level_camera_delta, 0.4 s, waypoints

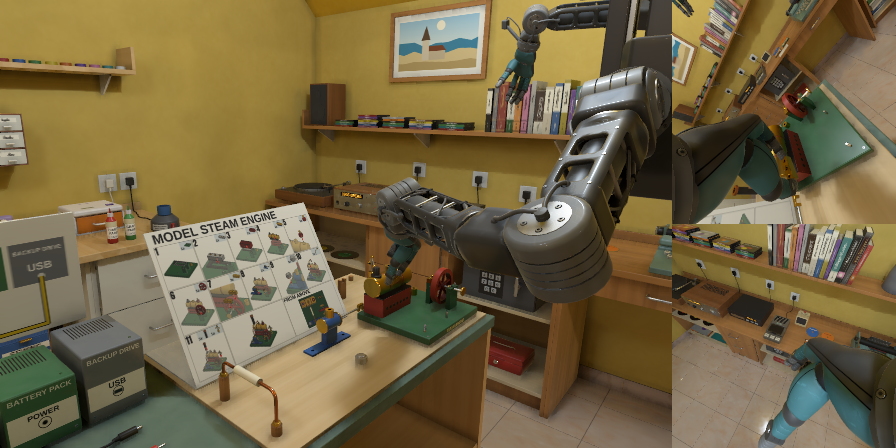R 535 -57 1550, -49 87 -2, 59 34 73, 96, tips 15 -12 123, 21 106 124, 4 106 125, -13 107 122. L 130 353 972, -30 94 18, -53 -1 -85, 19, tips 15 -23 124, 15 -69 125, 6 -45 63, -10 -42 56. Base. Camera 503, 0 24 97, 100 -1 0

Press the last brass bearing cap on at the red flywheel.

R500500500 L576489552501509500485t501490498i501509498m500500500r500501500 B500500500
